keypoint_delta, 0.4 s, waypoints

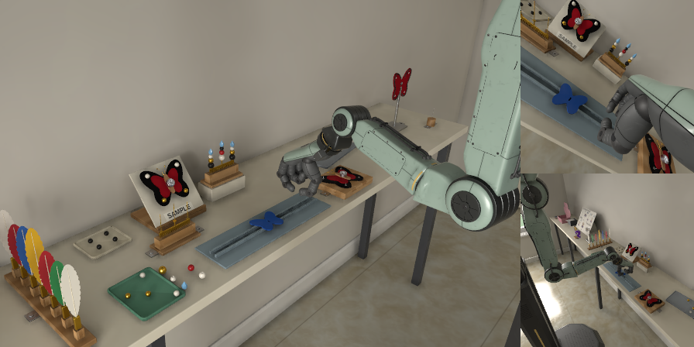R 115 624 1126, 0 100 1, -74 0 67, 5, tips 23 39 128, 24 74 131, 8 52 90, -13 48 80. Base. Camera 694, 1 45 89, 100 -3 0

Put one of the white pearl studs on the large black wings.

R409501384495499502501499496t500500499i500500500m500500500r500500500 B500500500
